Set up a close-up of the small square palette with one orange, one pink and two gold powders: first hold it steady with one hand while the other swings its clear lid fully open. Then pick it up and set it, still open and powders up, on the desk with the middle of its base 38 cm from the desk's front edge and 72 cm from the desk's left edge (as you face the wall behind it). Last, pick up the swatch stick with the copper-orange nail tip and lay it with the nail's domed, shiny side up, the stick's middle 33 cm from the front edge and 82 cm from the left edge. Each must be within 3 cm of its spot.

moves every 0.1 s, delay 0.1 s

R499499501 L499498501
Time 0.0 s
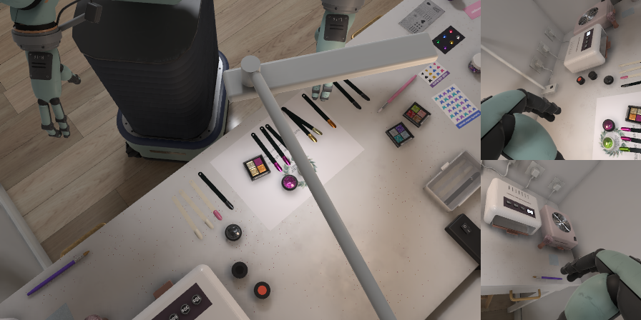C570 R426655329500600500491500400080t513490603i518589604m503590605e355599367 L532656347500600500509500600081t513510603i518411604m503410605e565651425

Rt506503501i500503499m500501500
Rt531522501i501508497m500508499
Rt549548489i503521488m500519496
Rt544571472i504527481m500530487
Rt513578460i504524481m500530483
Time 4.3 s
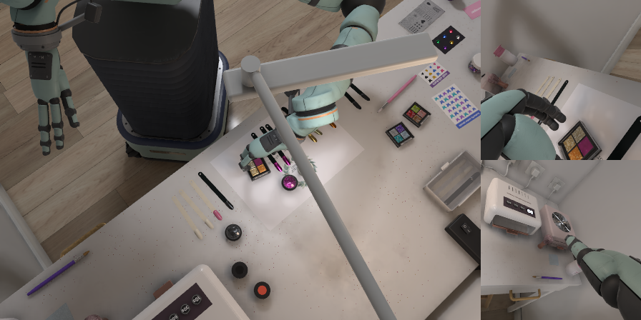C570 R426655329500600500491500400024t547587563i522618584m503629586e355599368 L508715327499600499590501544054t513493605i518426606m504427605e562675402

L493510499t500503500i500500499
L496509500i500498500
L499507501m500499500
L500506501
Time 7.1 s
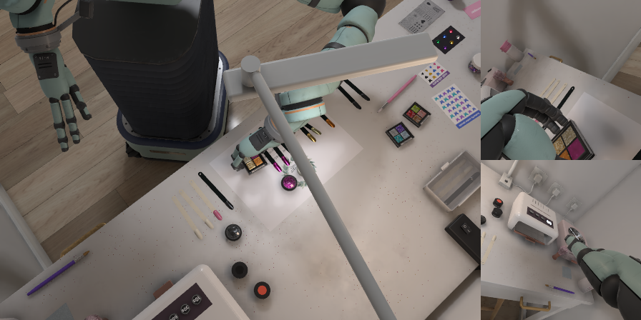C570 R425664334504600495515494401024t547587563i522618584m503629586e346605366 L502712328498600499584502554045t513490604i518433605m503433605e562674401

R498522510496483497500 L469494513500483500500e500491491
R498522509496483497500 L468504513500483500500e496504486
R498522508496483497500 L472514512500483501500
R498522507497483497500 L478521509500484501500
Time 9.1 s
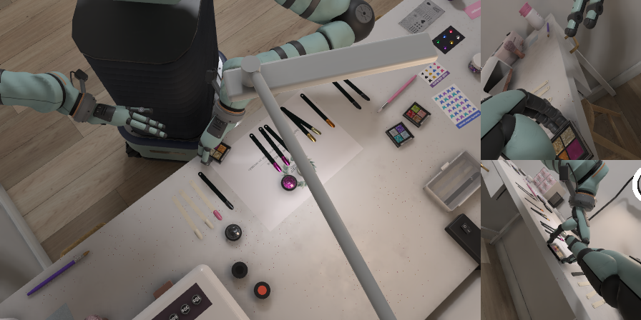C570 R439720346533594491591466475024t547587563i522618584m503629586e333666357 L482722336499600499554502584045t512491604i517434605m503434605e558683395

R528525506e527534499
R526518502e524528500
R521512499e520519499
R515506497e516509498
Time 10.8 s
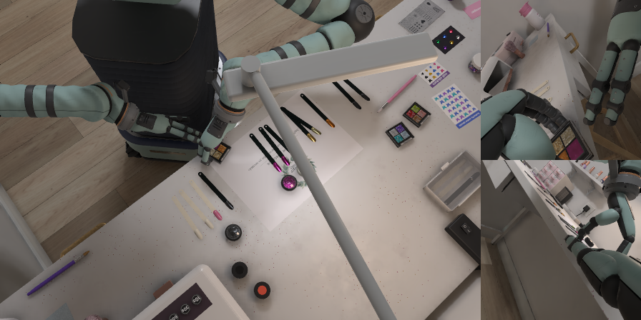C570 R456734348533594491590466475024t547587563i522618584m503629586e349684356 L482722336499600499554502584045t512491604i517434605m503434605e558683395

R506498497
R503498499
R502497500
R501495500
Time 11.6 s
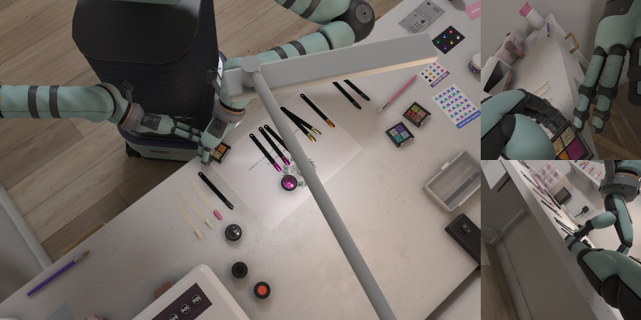C570 R459731346533594491590466475023t547587563i522618584m503627588e352683354 L482722336499600499554502584045t512491604i517434605m503434605e558683395

R501493500
R501493500
R500494500
R500494500
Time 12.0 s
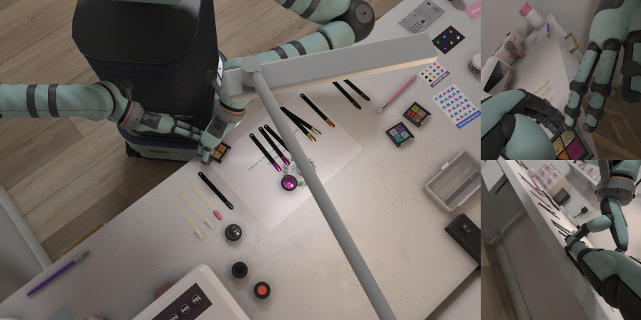C570 R460729346533594491590466475024t547587563i522618584m503629585e352681353 L482722336499600499554502584045t512491604i517434605m503434605e558683395

hold
hold
hold
R496501503
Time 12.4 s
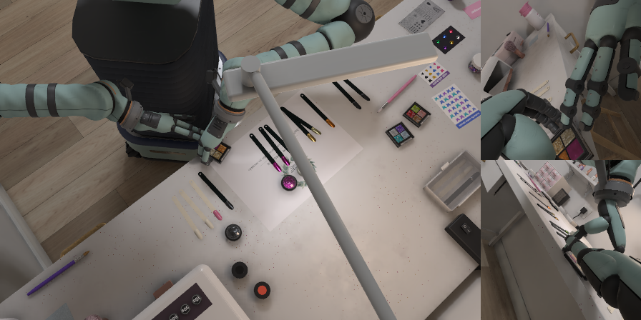C570 R460728346533594491590466475024t547587563i522618584m503629585e352680353 L482722336499600499554502584045t512491604i517434605m503434605e558683395

R492504505
R492508505
R493510504
R496510502
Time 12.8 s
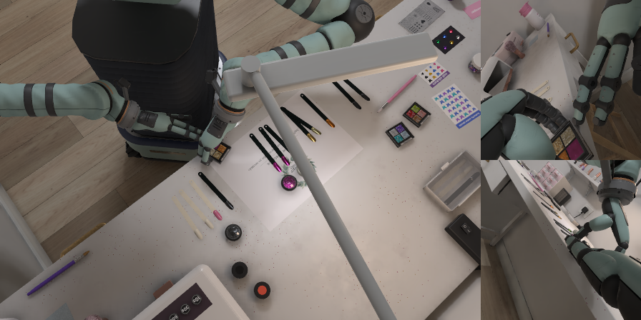C570 R457731348533594491590466475024t547587563i522618584m503629585e350682355 L482722336499600499554502584045t512491604i517434605m503434605e558683395

R500508500
R503504499
R505500498
R505498497
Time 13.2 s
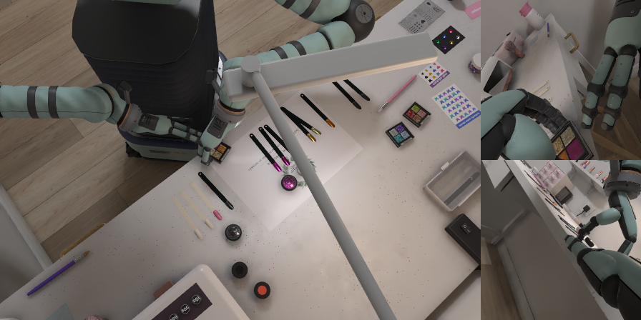C570 R458734347533594491590466475024t547587563i522618584m503629585e350685356 L482722336499600499554502584045t512491604i517434605m503434605e558683395

R503498498
R502496500m500499501
R501494500
R501493500
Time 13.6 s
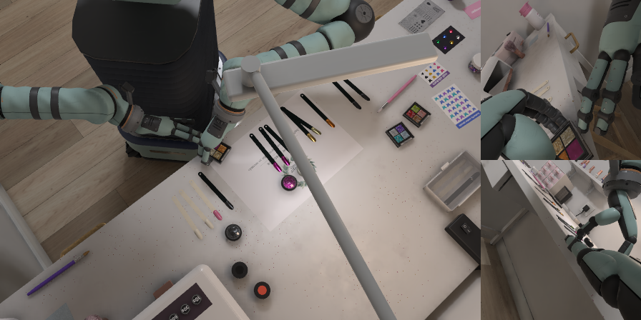C570 R459733346533594491590466475022t547587563i522618584m503626588e352684355 L482722336499600499554502584045t512491604i517434605m503434605e558683395

R501493500m500502499
R501493500m500503497
R501493500m500505496
R501492500m500506494
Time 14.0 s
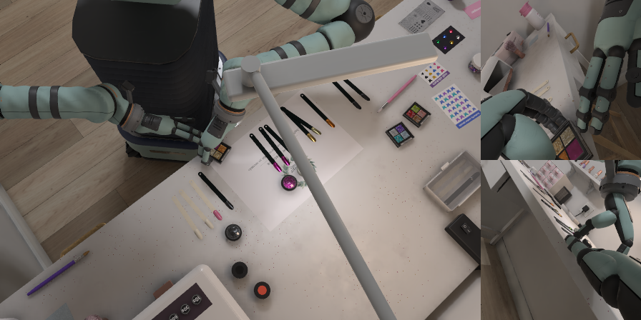C570 R459731346533594491591466475020t547587563i522618584m504622592e352682354 L482722336499600499554502584045t513491604i517434605m503434605e558683395

R501492500m499508492
R501492499m499510490
R501492499m499512486
Rm499507492
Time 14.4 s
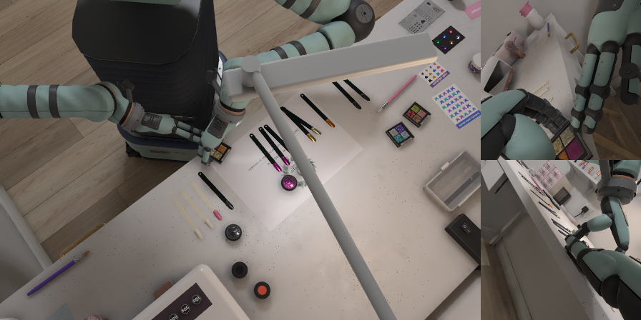C570 R460729346533594491591466475023t547587563i522618584m504627588e353680353 L482722336499600499554502584045t512491604i517434605m503433605e558683395

R500498501i500502497m500501498
Rm500498502
hold
hold
R494502503
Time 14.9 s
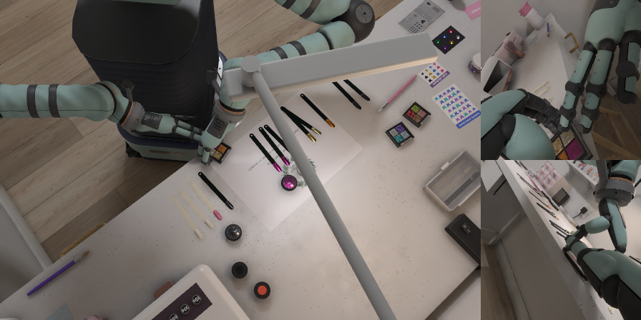C570 R460728346533594491590466475024t547587563i522618584m503629585e353680353 L482722336499600499554502584045t512491604i517434605m503433605e558683395

R490506504
R490509505
R493510504
R497509502
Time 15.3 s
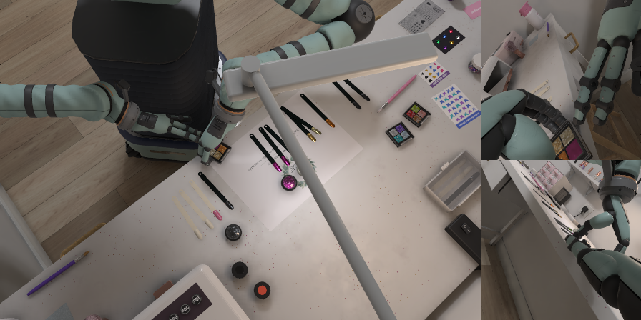C570 R457732347533594491590466475024t547587563i522618584m503629585e350682355 L482722336499600499554502584045t512491604i517434605m503433605e558683395

R500508501
R502504499
R504500498
R504499498
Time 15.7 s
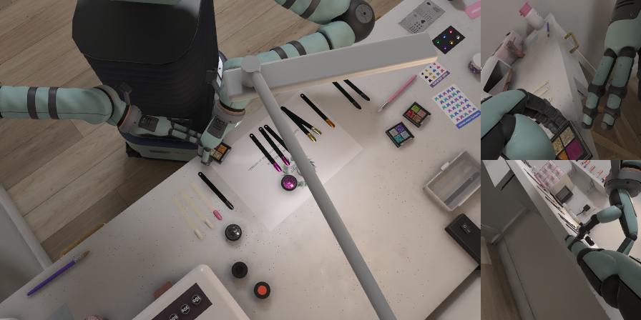C570 R457735347533594491590466475024t547587563i522618584m503629585e350685356 L482722336499600499554502584045t512491604i517434605m503433605e558683395

R503499499
hold
R500498500
hold
hold
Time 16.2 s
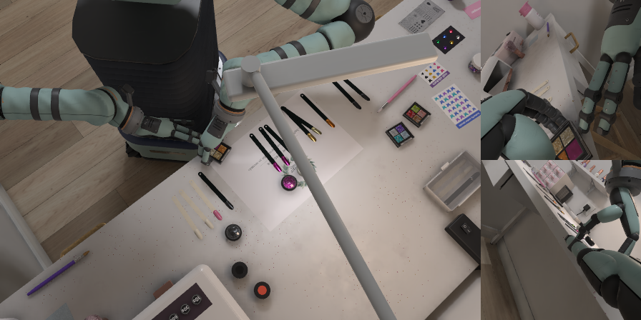C570 R459735346533594491590466475024t547587563i522618584m503629585e351685355 L482722336499600499554502584045t512491604i517434605m503433605e558683395

R501498500
R502497500
R501496500m500501500
R501496500m500501499
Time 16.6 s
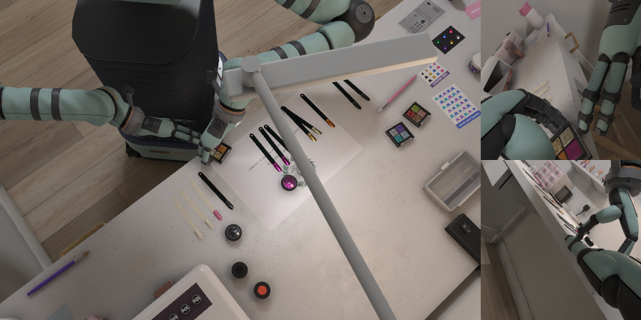C570 R459734346533594491590465475023t547587563i522618584m504627587e352684355 L482722336499600499554502584045t512491604i517434605m503433605e558683395

R501495500m500502498
R502494500m500504496
R502494500m499503497
R501493500m499503496
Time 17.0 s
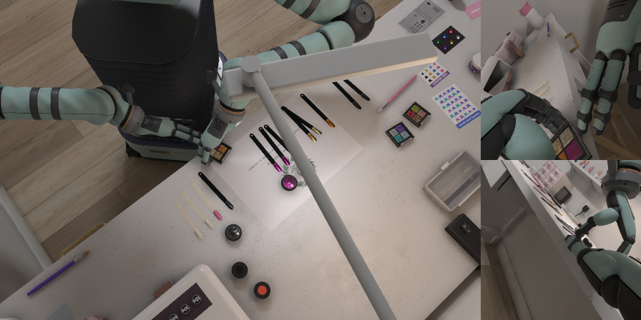C570 R459733346533594491590465475022t547587563i522618584m505626589e352683355 L482722336499600499554502584045t512491604i517434605m503434605e558683395

R501493499m498506493
R502493499
R502493499
R501492500m497510489
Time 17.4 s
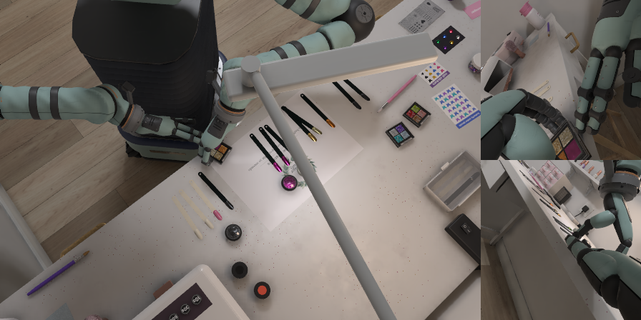C570 R460731345533594491591466475020t547587563i522618584m505623592e352682354 L482722336499600499554502584045t512491604i517434605m503434605e558683395

R501491500m497511487
R501491499m497512486
R500496500m500501498
R500498501m501499501
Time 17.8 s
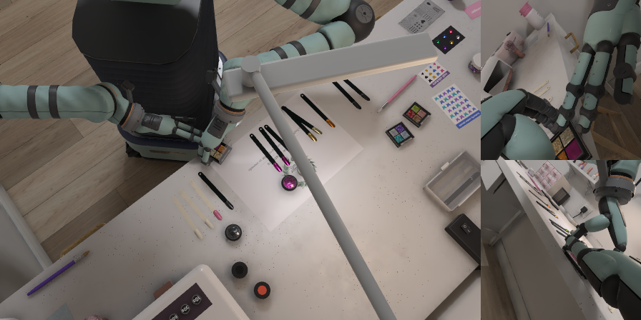C570 R460729345533594491591466475025t547587563i522618584m502632582e353680353 L482722336499600499554502584045t511491604i517434605m503433605e558683395

hold
Rm501497503
hold
hold
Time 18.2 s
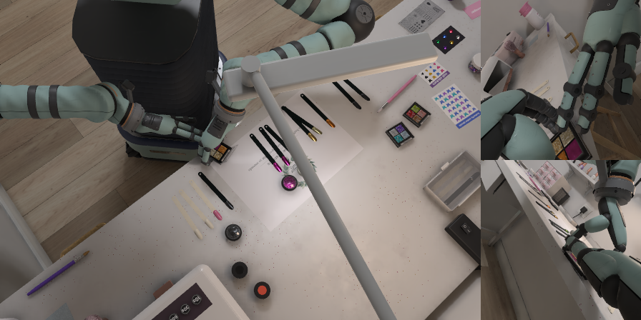C570 R461728345533594491590466475024t547587563i522618584m503630584e353680353 L482722336499600499554502584045t511491604i517434605m503433605e558683395

R507500495
R516501490
R519500488
R517500488
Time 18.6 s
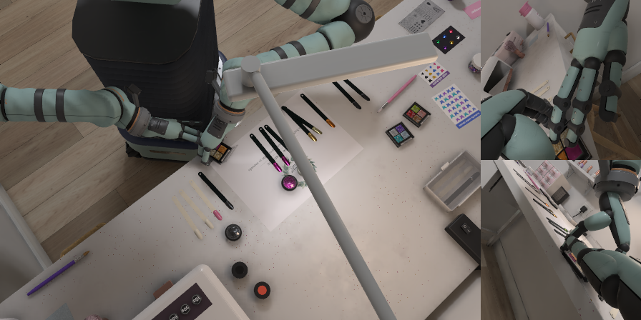C570 R465729342533594491591466475023t547587563i522618584m504629585e357679352 L482722336499600499554502584045t511491604i517434605m503433605e558683395

R514499490
R510498493
R505498496
hold
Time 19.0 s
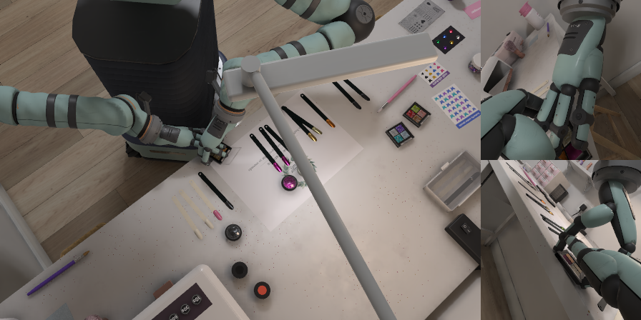C570 R471729338533594491591466475023t547587563i522618584m504628585e364677350 L482722336499600499554502584045t511491604i517434605m503433605e558683395

R500499501m499499501
R500499501
Rm499499502
hold
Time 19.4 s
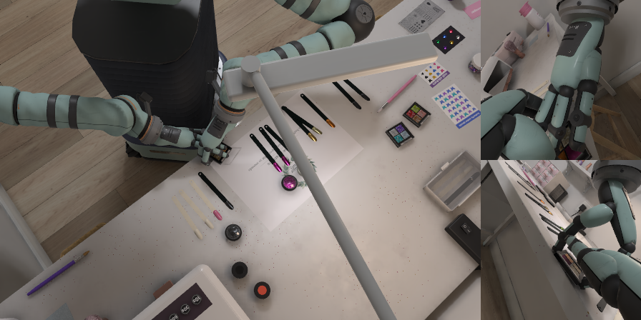C570 R471729337533594491590465475023t547587563i522618584m504628586e364678350 L482722336499600499554502584045t511491604i517434605m503433605e558683395

R491499504 Lt502487499i500508499
R475500509m499501500 Lt502488499i500507499m500505499
R464500513m500501499 Lt502490500
R461499515 Li500506499m500504499
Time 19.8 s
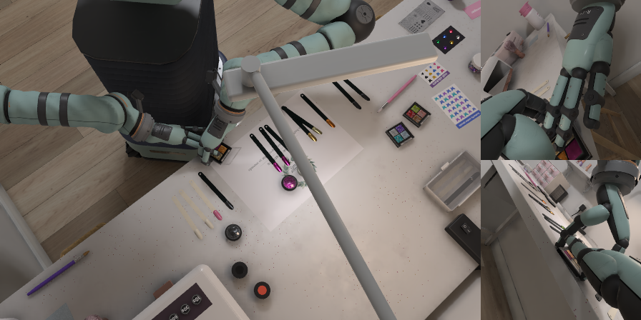C570 R464730340533594491590465475024t547587563i522619584m503629586e359678351 L482722336499600499554502584045t511491604i517434605m503433605e558683395

R461499515 L502496500t502491500
R461500515m501500500 L505488499i500505500
R462500515m500499500 L512480494t501491500m500503500
R461500515 L520477488
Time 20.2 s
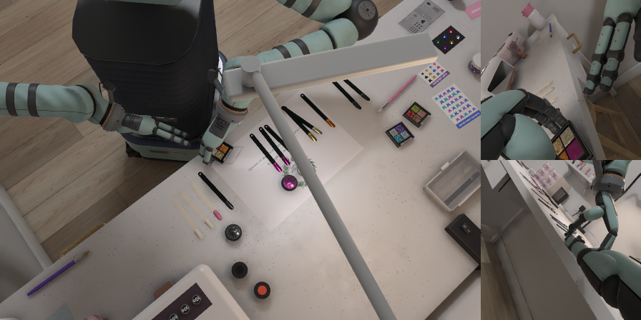C570 R447730346533594490590465475023t547587563i522619584m504627588e342679356 L484719335499600499554502584046t513491604i517434605m503433605e559680395

R469500512 L529478483500502500500t500492500e508475508
R486499506m500504495 L536481478500503500500
R497499502i500500499 L542486475499503500500
L545490473499503500500e502492504
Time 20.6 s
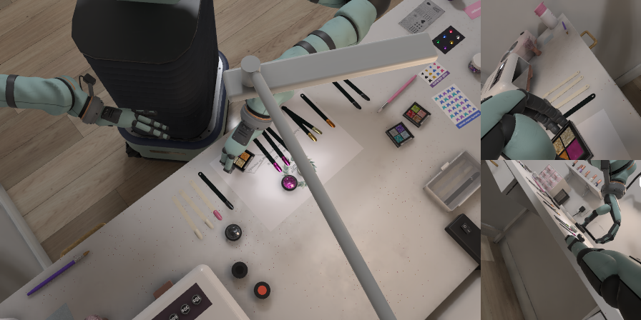C570 R437730350533594491590465475022t547587563i522619584m504625591e331677362 L497710326498600499556502582046t512491605i517433606m503433606e562668398

L545491473500503499500
Ri500503496 L545493473500503499500
L545496474499503499500e497509492
Rm500499500 L545498474499503499500t499492499i500504499e495513486
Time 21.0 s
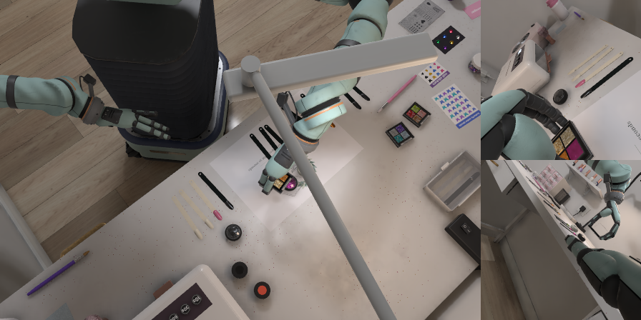C570 R437730349533594491590466475022t547587563i522617586m504626589e331677362 L518707313498600499560502580046t512492605i517434606m503433606e563666399

Rm500503497 L545500473500503499500
L544502473500503499500
L544504473499503498500
Rm500500499 L544507473499503498500
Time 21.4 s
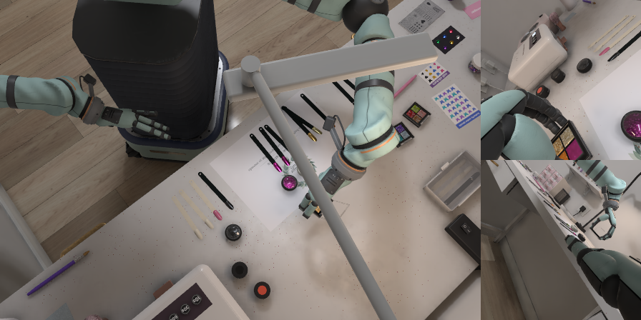C570 R438730349533594491590466475023t547587563i522618585m504628588e331677361 L538708301497600499564503577046t511491604i517433605m503433606e560671392

Rm500500499 L542510475500503499500
L537513477500503499500
Rm500499500 L530515481
Rm500503496 L522516486
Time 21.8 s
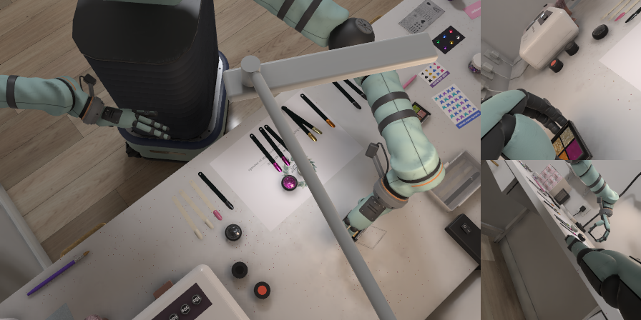C570 R438730349533594491590466475022t547587563i522618585m504626590e331677362 L556714290496600498568504574046t511491604i517433605m503433606e553675377

L514515491
L506513496
L501509499
hold
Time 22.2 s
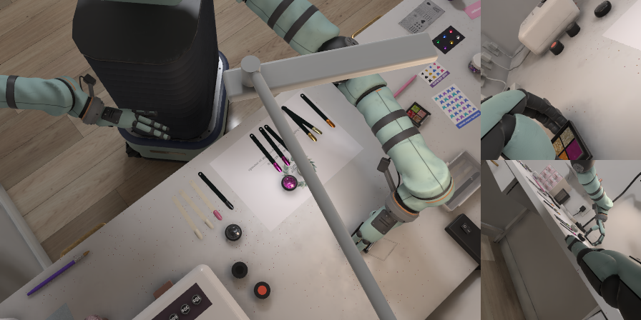C570 R437730349533594491590466475022t547587563i522618585m504626590e331677362 L562721286497600498568503574046t511491604i517433605m503433606e546674366

hold
hold
L499498502500500499500
Lt500496500i500502500m500502500
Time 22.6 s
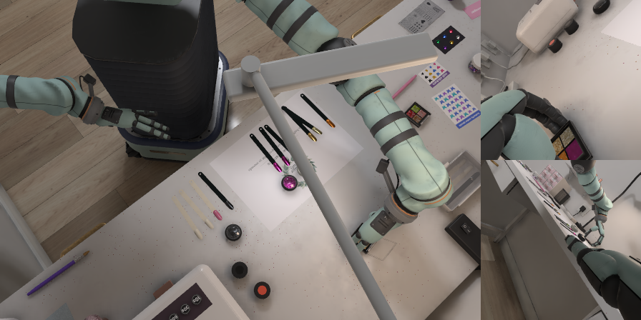C570 R437730349533594491590466475022t547587563i522618585m504626589e331677362 L562722286498600498568502574046t511491604i517433605m503433606e545675365

Lt500501500i500501500m500501500
Li500499500m500499500
Lt500502500i500498500m500498500
Lt500502500i500497500m500497500
Lt500503500i500497500m500497500
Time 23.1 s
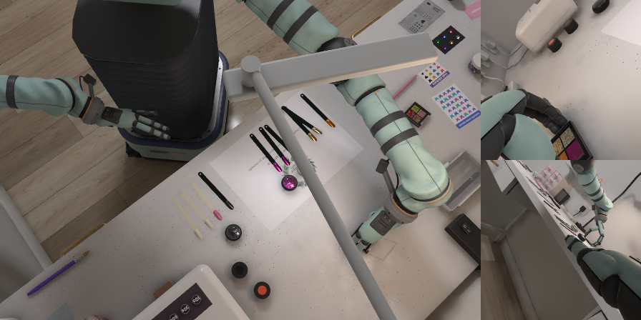C570 R438730349533594491590466475022t547587563i522618585m504626589e331677362 L562722286499600498568502574049t511493604i517432605m503432606e546675365

Lt501507500i500493500m500493500
Lt501505500
Lt501503500
Lt501499500
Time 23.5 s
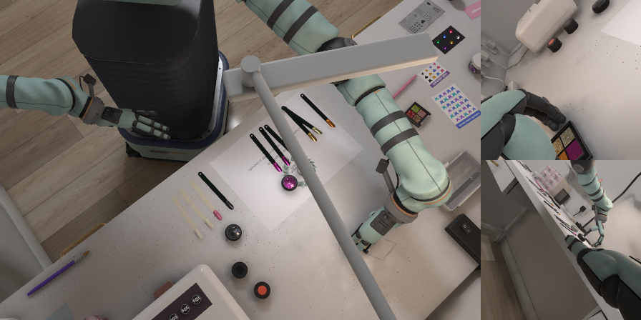C570 R438730349533594491590466475022t547587563i522618585m504626589e331677362 L562722286499600498568502574060t512498604i517426605m503426606e546675365

L498492503
L497480505
L493472511
L488469519
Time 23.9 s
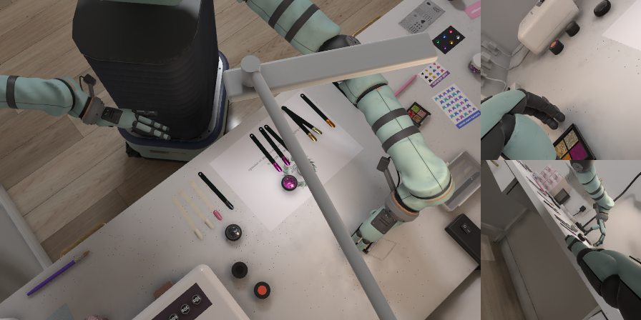C570 R438730349533594491590466475022t547587563i522618585m504626589e331677362 L562718286499600498567502574061t513498604i517425605m503425606e547674367

L487476519
L492488511
hold
hold
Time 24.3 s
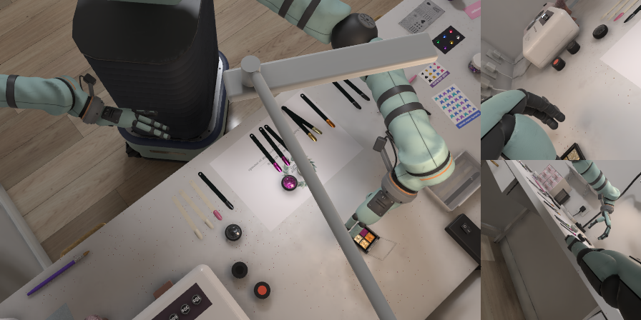C570 R437730350533594491590466475022t547587563i522618585m504626589e331677362 L558709292499600498567502574061t513498604i517425605m503425606e554672378

hold
Li500499500m500501499
Lt500503500i499496500m500512496
Lt500507500i497491500m501527485
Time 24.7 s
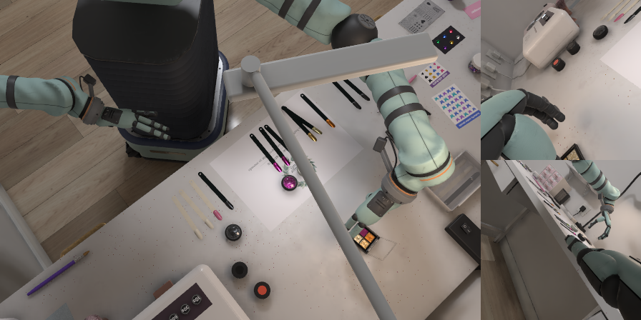C570 R437730349533594491590466475022t547587563i522618585m504626589e331677362 L558709292499600498568502574061t513498604i517425605m503425606e554673377

Lt500511499i496488499m501534470
Lt500510499i496491498m502527462
Lt500507499m501514471
Li499498499
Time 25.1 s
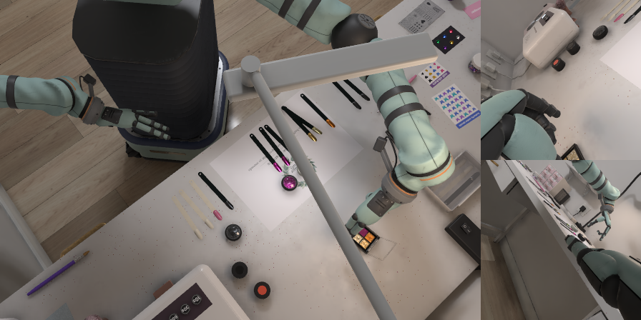C570 R437730349533594491590466475022t547587563i522618585m504626589e331677362 L558709292499600498568502574059t513507604i514413605m504459578e554673377

hold
Lm500500498
hold
L499497512500501500500t500495501i500509500
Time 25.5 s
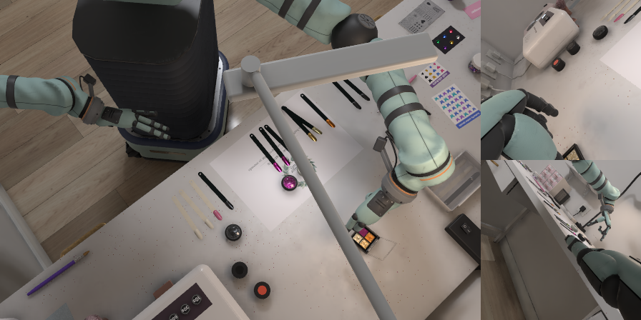C570 R437730349533594491590466475022t547587563i522618585m504626589e331677362 L558709292499600498568502574061t513511603i513411603m505463563e554673377

L497496532500502500500t500491500i500517491
L495495548500503500500t500489496i500517488
L493496554501504500500t500487489i500512488
L493498553501504500500t500488487i501510494
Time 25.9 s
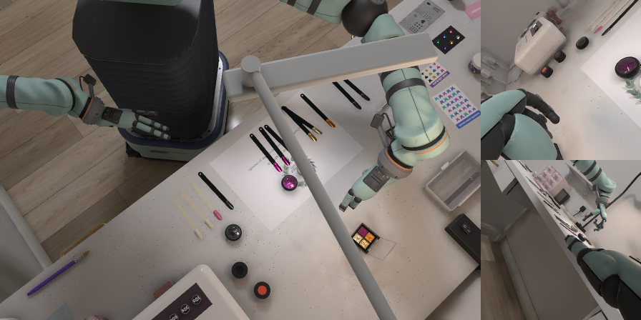C570 R438730350533594491590466475022t547587563i522618585m504626589e331677362 L557708307499600498570502571042t513500602i513429595m505463562e560671391

L493500552501504501500t500489490i501511498
L493502552501504501500t500489495i501511500
L494504553501503500500t501489498i501505500
L495504551502503500500t501489499i500504500
